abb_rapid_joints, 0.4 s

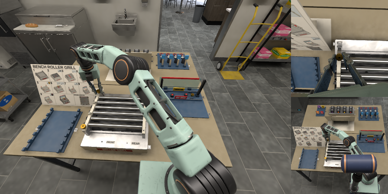R joints -33 65 33 44 -31 77 -141, 511 482 153, 0 1 -100, 29 -96 -1, 24. Torso joints 442. Base. Head 3 50. Camera -3 139 716, 65 3 -76, 5 -100 0
MoveAbsJ [-33.2,65.3,33.4,43.9,-30.7,76.7,-140.8], vmax, fine, tool0;
g_MoveTo 24.2;
Set_torso [441.6];
Set_base [0.0,0.0,0.0];
Set_head [3.0,49.8];

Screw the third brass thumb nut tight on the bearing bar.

MoveAbsJ [-36.1,64.1,24.7,43.6,-22.5,75.6,-88.7], vmax, fine, tool0;
g_MoveTo 14.5;
Set_base [0.0,0.2,0.0];
